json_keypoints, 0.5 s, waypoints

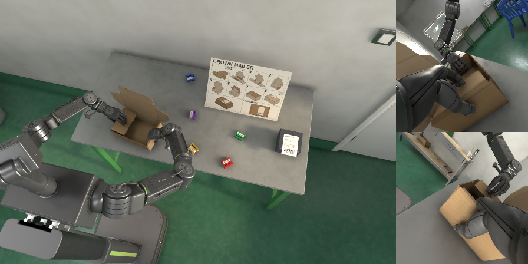R 478 -134 800, -1 15 -99, -4 99 15, 3, tips 15 32 103, 17 49 106, 3 47 105, -11 46 101, -23 45 91. L 520 65 855, -5 -29 -96, 14 94 -30, 49, tips 14 -6 105, 18 -65 105, 4 -70 105, -11 -65 102, -23 -67 92. Base. Camera -38 -548 2237, 39 12 -91, 24 -97 -3
{"right": {"points": [478.9, -152.2, 918.7, 478.5, -145.4, 798.3, 477.6, -122.6, 801.8], "thumb": [14.6, 32.4, 103.3], "index": [17.0, 49.2, 105.7], "middle": [3.3, 46.9, 104.7], "ring": [-10.6, 45.7, 101.0], "little": [-23.2, 45.0, 91.3]}, "left": {"points": [525.3, 100.4, 969.3, 524.6, 98.1, 844.5, 514.7, 32.8, 864.9], "thumb": [13.5, -5.8, 105.4], "index": [17.7, -65.3, 105.5], "middle": [3.6, -69.8, 105.3], "ring": [-10.8, -65.1, 102.4], "little": [-23.2, -67.0, 91.5]}, "base": [0.0, 0.0, 0.000]}

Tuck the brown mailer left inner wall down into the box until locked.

{"right": {"points": [479.2, -152.5, 913.2, 478.9, -144.5, 793.0, 478.2, -124.8, 796.0], "thumb": [7.6, 48.8, 96.3], "index": [16.8, 34.2, 99.6], "middle": [3.8, 40.1, 101.7], "ring": [-10.4, 45.2, 100.4], "little": [-23.1, 45.1, 91.3]}, "left": {"points": [521.5, 59.5, 935.4, 525.4, 83.1, 815.4, 516.2, 36.9, 815.3], "thumb": [13.8, -16.4, 104.0], "index": [17.7, -58.2, 104.5], "middle": [3.6, -63.1, 104.4], "ring": [-10.8, -59.3, 102.4], "little": [-23.3, -60.8, 91.5]}, "base": [0.1, 0.0, 0.000]}
